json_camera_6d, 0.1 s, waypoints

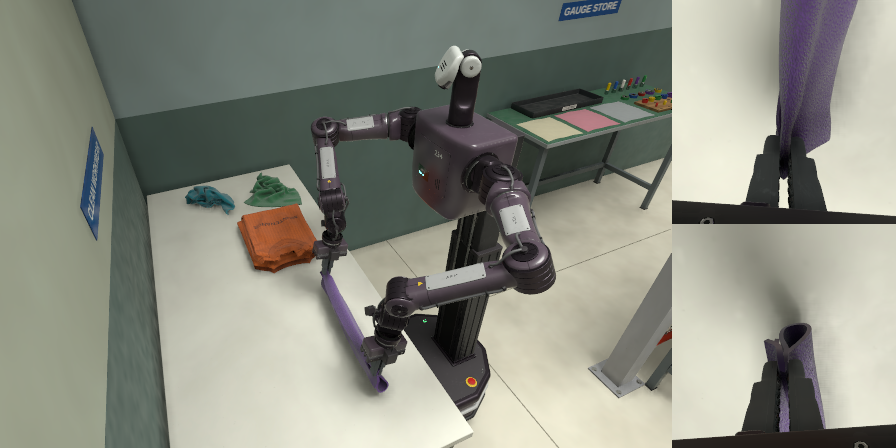R -34 163 1463, -15 83 53, 91 -9 40, 6. L 111 399 1139, -15 83 53, 91 -9 40, 6. Base. Camera 1921, -3 -80 -60
{"right": {"position": [-0.034, 0.163, 1.463], "rotation": [-0.387, -0.545, 0.744, 0.910, -0.094, 0.405], "gripper": 0.006}, "left": {"position": [0.111, 0.399, 1.139], "rotation": [-0.383, -0.544, 0.746, 0.911, -0.089, 0.403], "gripper": 0.006}, "base": [0.000, 0.000, 0.000]}

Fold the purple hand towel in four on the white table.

{"right": {"position": [0.021, 0.138, 1.469], "rotation": [-0.388, -0.546, 0.743, 0.910, -0.096, 0.404], "gripper": 0.004}, "left": {"position": [0.160, 0.374, 1.145], "rotation": [-0.383, -0.542, 0.748, 0.911, -0.088, 0.403], "gripper": 0.004}, "base": [0.000, 0.000, 0.000]}
